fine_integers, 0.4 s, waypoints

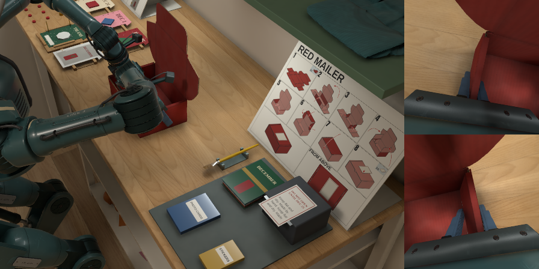R 498 -113 31, 44 -3 -90, -6 -100 0, 36. L 511 93 21, 39 -1 -92, -6 -100 -1, 9. Base. Camera 16 -1075 965, 39 61 -68, 84 -54 0
49836,-11322,3138,30471,-866,7014,3600,51060,9309,2099,30737,-946,6280,922,0,0,0

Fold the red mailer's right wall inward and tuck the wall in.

49831,-12301,3060,30551,-889,6889,2617,51146,9210,1674,30691,-935,6672,674,0,-2,-2
